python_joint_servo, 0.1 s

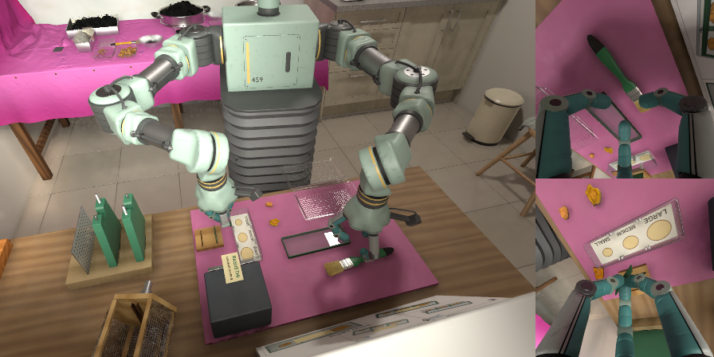R joints 87 32 -87 86 -122 117 -120, 521 -170 84, -17 5 -98, 69 -71 -15, 0, tips 0 -9 146, 7 4 146, -6 4 146. L joints 93 17 -99 58 -116 104 14, 628 137 79, -2 2 -100, 100 9 -2, 42, tips 0 29 133, 24 -15 132, -25 -15 132. Torso joints 302. Base. Camera 1051 -126 688, -73 9 -67, 12 99 1
right.servo_j([1.523, 0.562, -1.514, 1.495, -2.136, 2.040, -2.093])
right.gripper.move(0.000)
right.move_thumb(0.000, -0.009, 0.146)
right.move_index(0.007, 0.004, 0.146)
right.move_middle(-0.006, 0.004, 0.146)
left.servo_j([1.623, 0.290, -1.723, 1.018, -2.032, 1.818, 0.239])
left.gripper.move(0.042)
left.move_thumb(0.000, 0.029, 0.133)
left.move_index(0.024, -0.015, 0.132)
left.move_middle(-0.025, -0.015, 0.132)
torso.move(0.302)
base.move(0.000, 0.000, 0.000)

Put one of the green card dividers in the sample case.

right.servo_j([1.540, 0.513, -1.542, 1.441, -2.075, 2.040, -2.292])
right.move_thumb(0.000, 0.000, 0.142)
right.move_index(0.000, -0.004, 0.141)
right.move_middle(0.001, -0.004, 0.141)
left.servo_j([1.623, 0.291, -1.722, 1.018, -2.032, 1.818, 0.240])
left.move_thumb(0.000, 0.029, 0.132)
left.move_index(0.024, -0.014, 0.132)
